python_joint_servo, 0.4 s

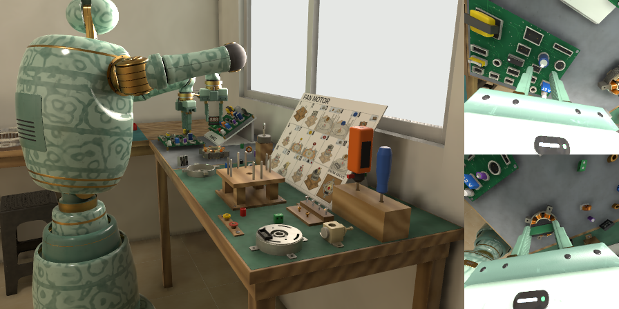R joints 114 34 -103 96 -111 99 -15, 532 -154 147, 0 1 -100, 71 -71 -1, 43. L joints 80 9 -62 75 111 -134 -93, 570 47 87, 1 1 -100, -32 -95 -1, 34. Torso joints 239. Base. Camera -640 -1230 389, 74 62 -24, 64 -77 -1
right.servo_j([1.997, 0.586, -1.802, 1.677, -1.932, 1.729, -0.254])
right.gripper.move(0.043)
left.servo_j([1.401, 0.155, -1.088, 1.300, 1.929, -2.340, -1.625])
left.gripper.move(0.034)
torso.move(0.239)
base.move(0.000, 0.000, 0.000)

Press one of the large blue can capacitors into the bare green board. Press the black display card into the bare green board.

right.servo_j([1.886, 0.365, -1.744, 1.445, -1.986, 1.737, 0.309])
right.gripper.move(0.033)
left.servo_j([1.492, 0.349, -1.271, 1.599, 2.076, -2.222, -0.780])
